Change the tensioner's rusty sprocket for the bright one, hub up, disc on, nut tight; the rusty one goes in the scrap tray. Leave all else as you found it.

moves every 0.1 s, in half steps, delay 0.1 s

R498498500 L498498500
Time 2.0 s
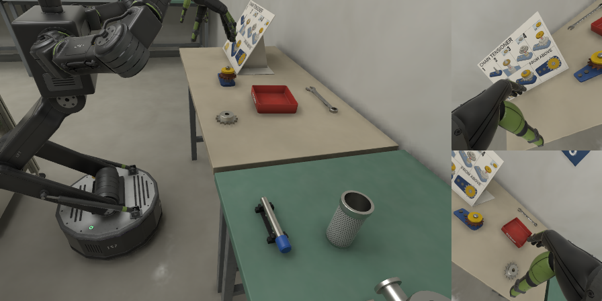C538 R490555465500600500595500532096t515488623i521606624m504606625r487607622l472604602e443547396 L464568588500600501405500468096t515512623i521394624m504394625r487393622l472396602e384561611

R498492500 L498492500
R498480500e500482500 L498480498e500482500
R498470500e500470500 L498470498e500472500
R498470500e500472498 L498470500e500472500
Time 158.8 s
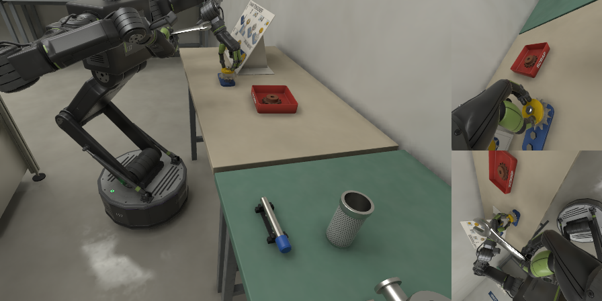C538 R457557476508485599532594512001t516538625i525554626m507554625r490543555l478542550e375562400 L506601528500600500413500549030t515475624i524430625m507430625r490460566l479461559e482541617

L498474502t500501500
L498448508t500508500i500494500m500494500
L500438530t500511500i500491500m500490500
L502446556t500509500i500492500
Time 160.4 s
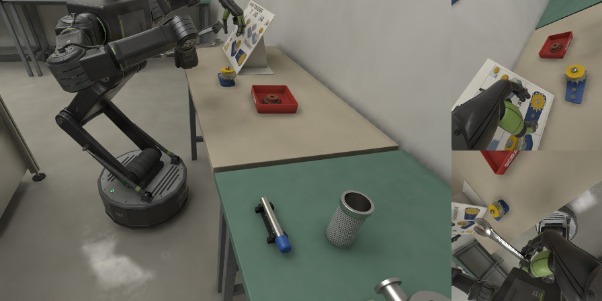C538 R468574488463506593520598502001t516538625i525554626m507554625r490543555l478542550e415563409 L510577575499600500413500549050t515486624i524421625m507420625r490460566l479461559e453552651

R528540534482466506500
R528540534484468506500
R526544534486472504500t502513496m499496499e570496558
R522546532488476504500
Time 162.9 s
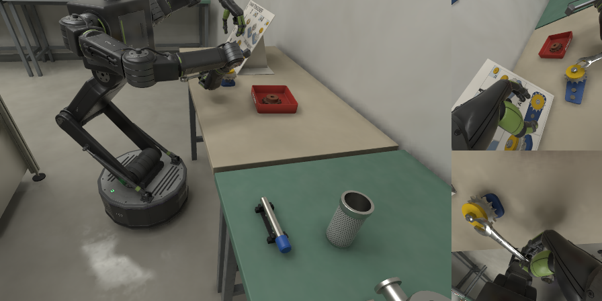C538 R479602502430511570511599495001t516538625i525554626m506554626r490543555l478542550e442571433 L510577575499600500413500549050t515486624i524421625m507420625r490460566l479461559e454552651

hold
hold
hold
hold
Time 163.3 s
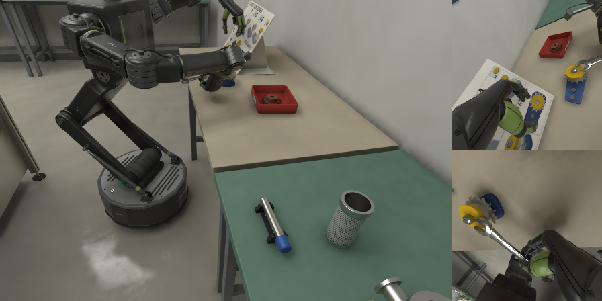C538 R479602502430511570511599495001t516538625i525554626m506554626r490543555l478542550e442571432 L510577574499600500413500549050t515486624i524421625m507420625r490460566l479461559e454552650

R500498502500498498500
R502496506498498498500t501513495m500495497
R502496508
R500498506500500498500
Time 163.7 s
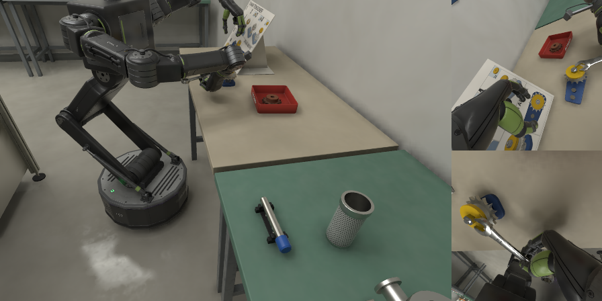C538 R480602503429512569512599494001t516538625i525554626m507554625r490543555l478542550e443571434 L510577574499600500413500549050t515486624i524421625m507420625r490460566l479461559e454552650

R500498502
R502498498
R500496500
R496496502
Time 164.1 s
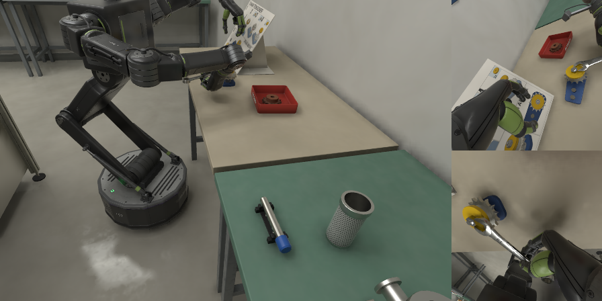C538 R481602504429513569512599495001t516538624i525554626m507554625r490543555l478542550e443571434 L510577574499600500413500549050t515486624i524421625m507420625r490460566l479461559e454552650

R498498502
R502498498
R502498500
R498498504
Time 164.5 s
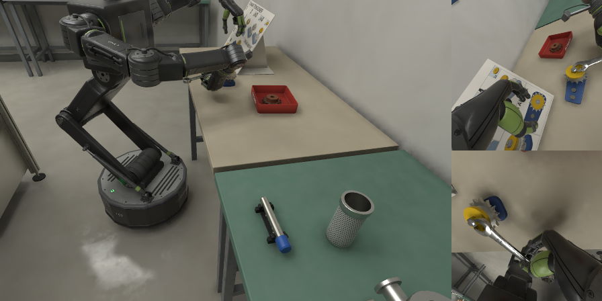C538 R481602504429512570512599495001t516538624i525554626m507554625r490543555l478542550e443571435 L510577574499600500413500549050t515486624i524421625m507420625r490460566l479461559e454552650

hold
hold
hold
R498496498
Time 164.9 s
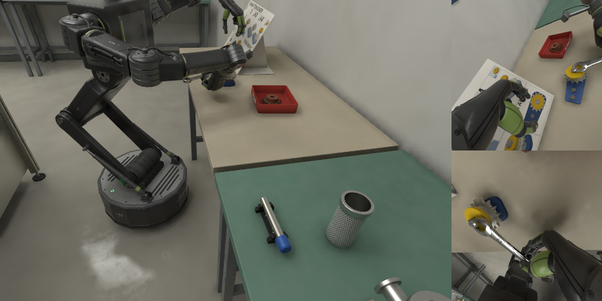C538 R481602505429513569512599495001t516538624i525554626m507554625r490543555l478542550e444571435 L510577574499600500413500549050t515486624i524421625m507420625r490460566l479461559e454552650

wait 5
R496498500
hold
hold
hold
R500500504
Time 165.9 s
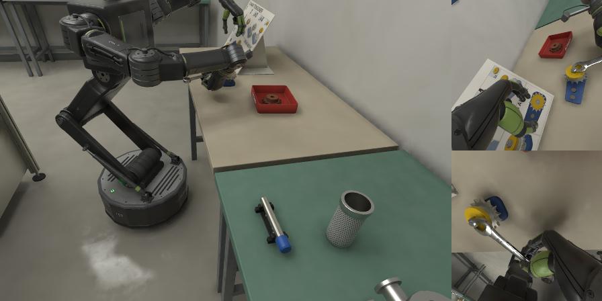C538 R481602505429513569512599495001t516538624i525554626m507554625r490543555l478542550e444571435 L510577574499600500413500549050t515486624i524421625m507420625r490460566l479461559e454552650

R502502508502500500500
R502502510
R504498508
R504496508
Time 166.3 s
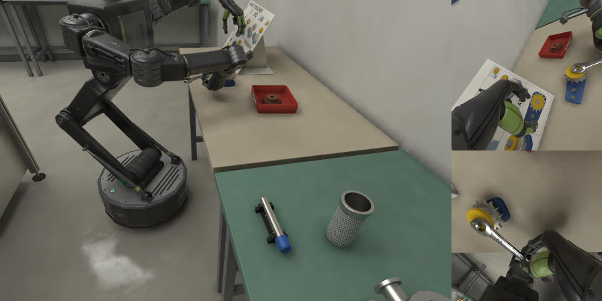C538 R482603507429512570512599495001t516538624i525554626m507554625r490543555l478542550e445571437 L510577575499600500413500549050t515486624i524421625m507420625r490460566l479461559e454552650

R502496508500504500500
R490498514500514500500
R478498518500524500500
R474498520500530500500
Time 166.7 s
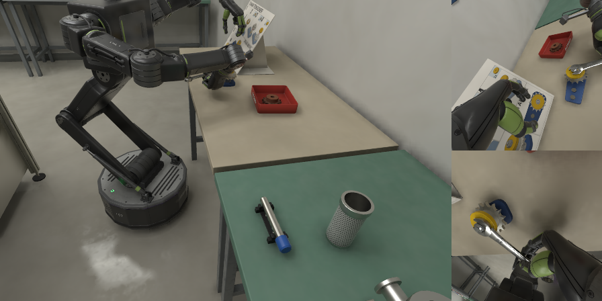C538 R481603510436512576511599494001t516538624i525554626m507554625r490543555l478542550e442572433 L510577575499600500413500549050t515486624i524421625m507420625r490460566l479461559e454552650

R474498524500532500500e466502458
R474498526500532500500e468500462
R476498528500532500500e472500468
R478498530500532500500e474500472
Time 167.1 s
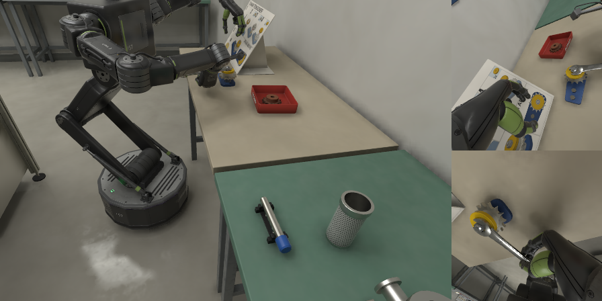C538 R477603516456512589509599491001t516538624i525554626m507554625r490543555l478542550e436572425 L510577574499600500413500549050t515486624i524421625m507420625r490460566l479461559e454552651

R480498528502530500500e480494478
R486498518502518500500e488498488
hold
hold
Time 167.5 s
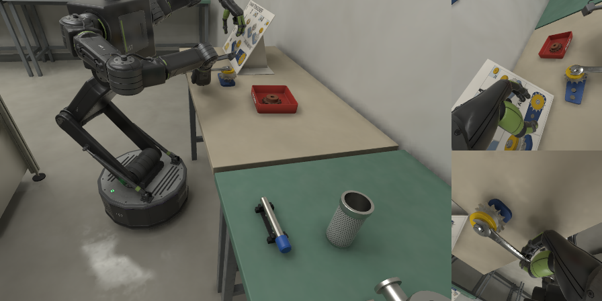C538 R476603520470511595508599491001t516538624i525554626m507554625r490543555l478542550e433572422 L510577574499600500413500549050t515486624i524421625m507420625r490460566l479461559e454552651

hold
R490498516498514498500t502516495i496489496m499494497l500500501
R486498532498528498500t503523490i495485494m499491495r500500501
R484498540500534500500t503525490m499490495
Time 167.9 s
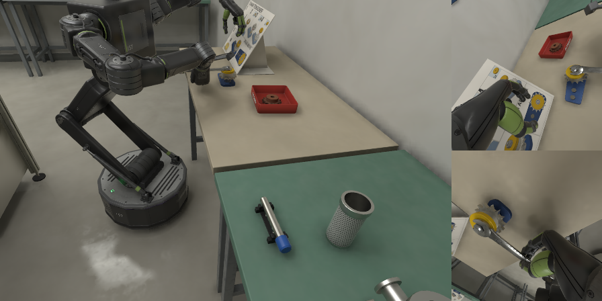C538 R475603523479512597507599489000t516539624i523554626m507554625r490543556l478542551e431571421 L510577574499600500413500549050t515486624i524421625m507420625r490460566l479461559e454552651

R486498540500534500500i497484493
R490498540500534500500r499500499
R492498542500534500500
R496496544500536498500
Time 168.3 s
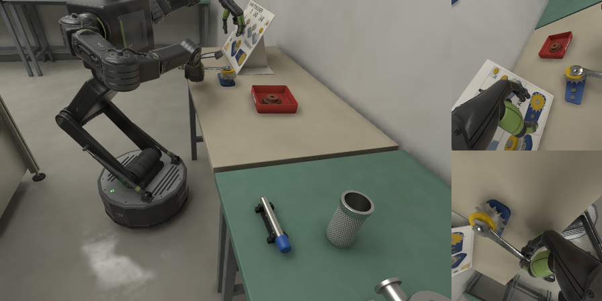C538 R474603530505512599504599488000t517539624i526553626m508554625r490543556l478542551e432567420 L509577574499600500413500549050t515486624i524421625m507420625r490460566l479461559e454552651

R500496544500532498500e528458524
R500496532502520500500t502524489i493483492e522472520
hold
hold
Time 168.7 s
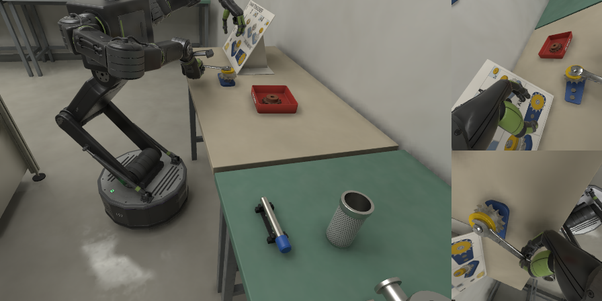C538 R475603535521511597501599488000t516539624i524554626m508554625r489543556l478542551e434561423 L510577574499600500413500549050t515486624i524421625m507420625r490460566l479461559e454552650

Rt502523490i496484493
hold
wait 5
L498498504
hold
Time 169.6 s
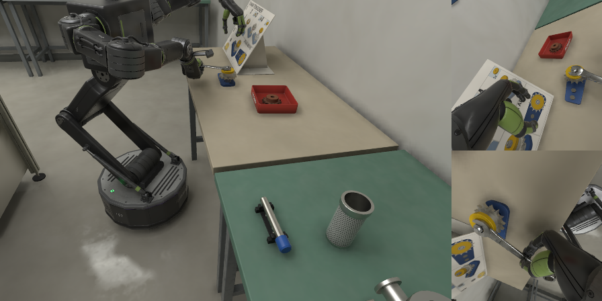C538 R475603535521511597502599488000t516540624i521554626m508554625r489543556l478542551e434561423 L510577574499600500413500549050t515486624i524421625m507420625r490460566l479461559e454552651

Rt501523490i499485493m498489494
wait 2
Lt500501500i500498500m499501500
Lt500506501i498492501m499510497
Lt500516501i495485501m498529479
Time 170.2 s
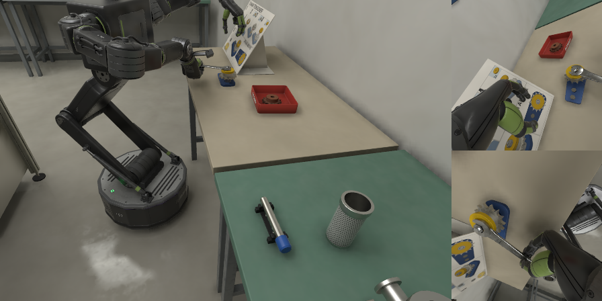C538 R475603535521511597502599488000t516540624i521555626m508554625r489543556l478542551e434561423 L510577575499600500413500549051t515486624i524420625m506421625r490460566l479461559e453552651

Lt500520500i494479499m500534460
Rt500522491i499485494 Lt500520497i494482497m501521461
Lm501508475
Lm500501488
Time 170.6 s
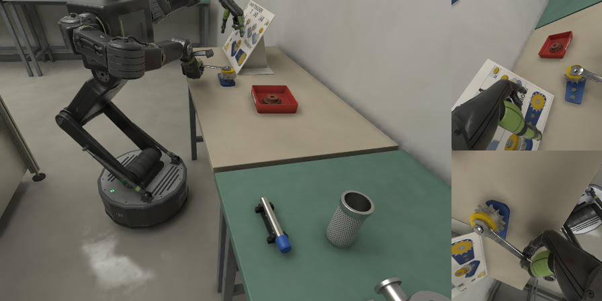C538 R475603535521511597502599488000t516540624i522555626m508555625r489543556l478542551e434561423 L510577575499600500413500549068t515509624i517397624m506455583r490460566l479461559e453552651

Lt500502500m500501494
Lm500500496
hold
hold
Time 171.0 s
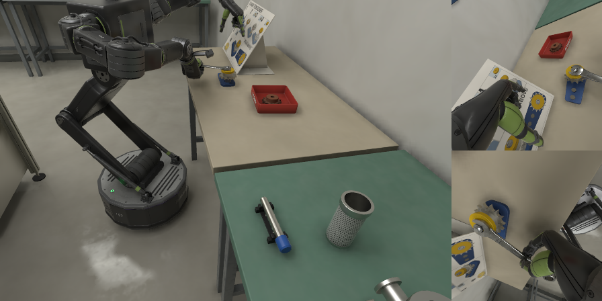C538 R475603535521511597502599488000t516540624i522555626m508555625r489543556l478542551e434561423 L510577575499600500413500549072t515512623i516395624m506456575r490460566l479461559e453552651

R498498502498494498500t499520492i499486495m498490495 L488502490500510500500t500484501i499516500
R496498496498488498500t499517493i499488495m498491496 L480506478500520498500t500484500i499518497
R490498498t498515494i499489496m498492496 L472510468500528498500t500486498i499516493
R484498500t497514495i498490496 L468512460500534500500t500491492i501514484
